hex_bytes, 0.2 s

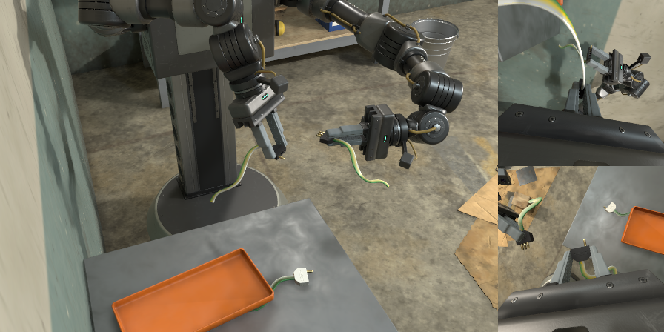R 36 627 819, 35 91 -24, -54 -1 -84, 34. L 158 654 884, -98 -2 -17, 2 -100 3, 9. Camera 809, -1 64 77, 100 2 0

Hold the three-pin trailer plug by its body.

84E9D590E7E77EF86FFD8800800801800800800FFF
